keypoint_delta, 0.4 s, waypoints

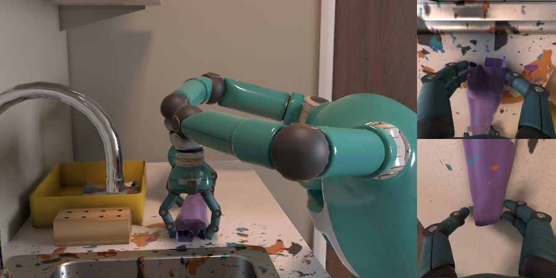R -38 388 1266, 19 98 0, -98 19 -1, 60, tips 0 -39 145, 12 38 146, -12 38 146. L -40 395 1045, 0 100 0, -100 0 -3, 59, tips 0 38 145, 12 -38 146, -12 -38 146. Base. Camera 412, 0 18 98, 100 1 0

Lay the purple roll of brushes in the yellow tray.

R499502500504499500496502500t500501500i500503500m500503500 L500502499479500500518501502t500511500i500491500m500490500 B500500500
